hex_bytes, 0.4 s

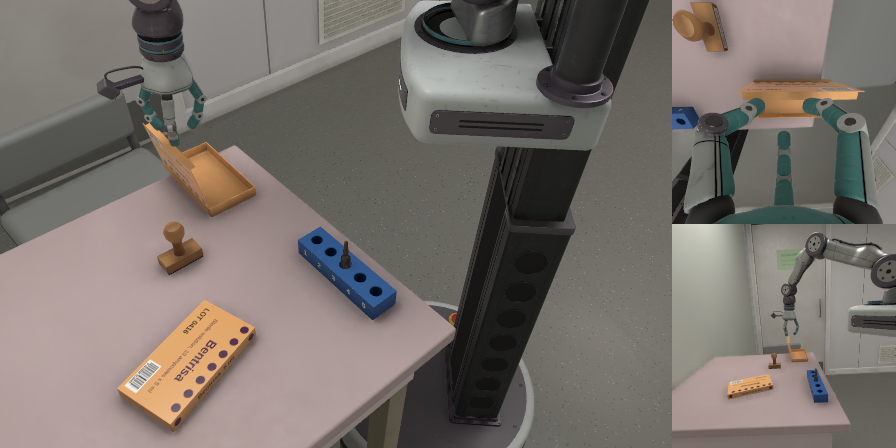R -247 526 744, -6 100 0, -17 -1 99, 44, tips 0 -29 123, 25 14 123, -25 14 123. Camera 1563, 0 70 71, 100 0 0

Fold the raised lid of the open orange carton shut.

8AD8BF8467D58DB863A00800800800800800800800800800
